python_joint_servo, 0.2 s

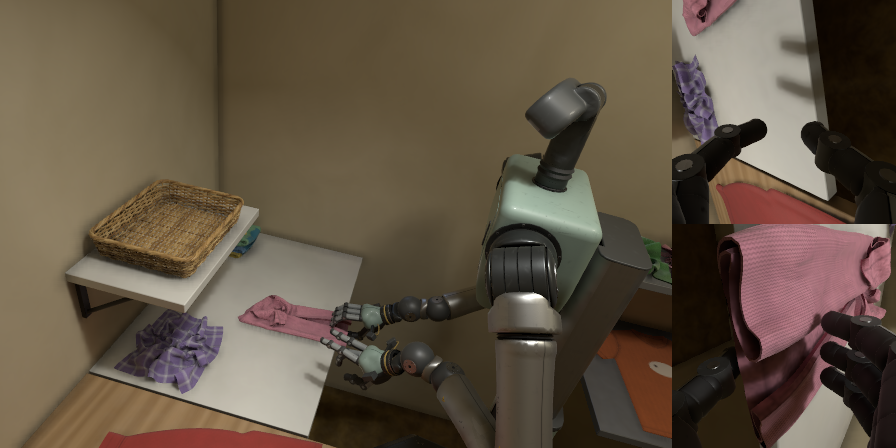R joints -25 8 -28 101 17 -18 -1, 440 -73 806, 81 19 -55, 53 13 84, 53, tips 0 -37 145, 23 34 147, 0 34 147, -23 34 147. L joints -24 41 -49 131 41 -44 9, 355 155 897, 70 -14 -70, -68 15 -71, 24, tips 0 22 145, 23 -99 132, 0 -20 146, -23 -102 129. Torso joints 865. Base. Camera 207 936 1833, 24 -81 -53, -92 -36 13
right.servo_j([-0.437, 0.132, -0.487, 1.764, 0.290, -0.312, -0.023])
right.gripper.move(0.053)
right.move_thumb(0.000, -0.037, 0.145)
right.move_index(0.023, 0.034, 0.147)
right.move_middle(0.000, 0.034, 0.147)
right.move_ring(-0.023, 0.034, 0.147)
left.servo_j([-0.428, 0.722, -0.847, 2.288, 0.723, -0.767, 0.164])
left.gripper.move(0.024)
left.move_thumb(0.000, 0.022, 0.145)
left.move_index(0.023, -0.099, 0.132)
left.move_middle(0.000, -0.020, 0.146)
left.move_ring(-0.023, -0.102, 0.129)
torso.move(0.865)
base.move(0.000, 0.000, 0.000)

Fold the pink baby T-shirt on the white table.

right.servo_j([-0.445, 0.135, -0.489, 1.782, 0.294, -0.320, -0.028])
right.gripper.move(0.044)
right.move_thumb(0.000, -0.032, 0.145)
right.move_index(0.023, 0.029, 0.147)
right.move_middle(0.000, 0.029, 0.147)
right.move_ring(-0.023, 0.029, 0.147)
left.move_thumb(0.000, 0.021, 0.145)
left.move_index(0.023, -0.103, 0.128)
left.move_ring(-0.023, -0.103, 0.129)
